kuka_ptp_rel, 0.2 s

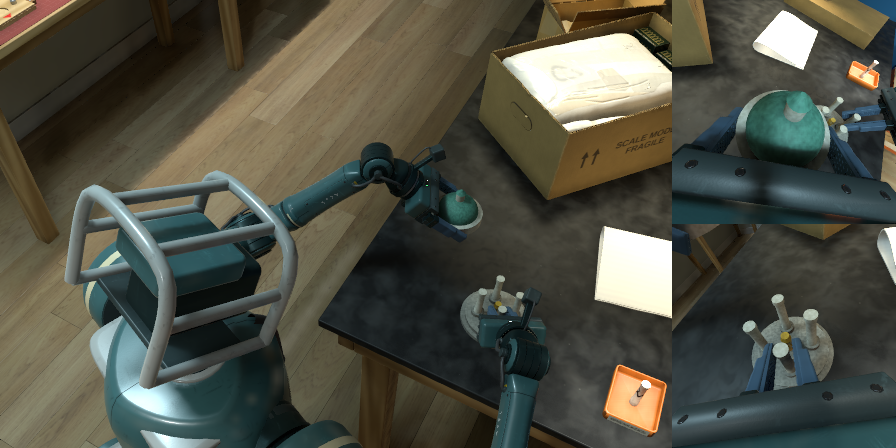R joints 38 33 -32 97 -118 59 -14, 587 -118 65, 55 61 -57, 73 -68 -2, 22. L joints 55 16 -30 85 -127 73 -11, 639 57 158, 55 -58 -59, -72 -69 1, 98. Torso joints 260. Base. Camera -120 -484 1141, 42 52 -75, 77 -64 0

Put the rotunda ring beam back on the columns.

R: GRIP(32.2)
L: GRIP(87.8)
